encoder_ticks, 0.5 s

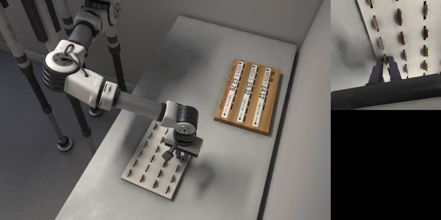R joints 74 101 -107 100 -81 72 106, 698 -231 35, -1 1 -100, -99 -11 0, 16. Torso joints 609. Base. Camera 897 -682 978, -30 51 -81, 86 51 0
2892,3194,832,3185,1122,2865,3258,16,609,0,0,2048

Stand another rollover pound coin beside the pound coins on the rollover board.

2893,3194,832,3185,1122,2866,3258,1,609,0,0,2048
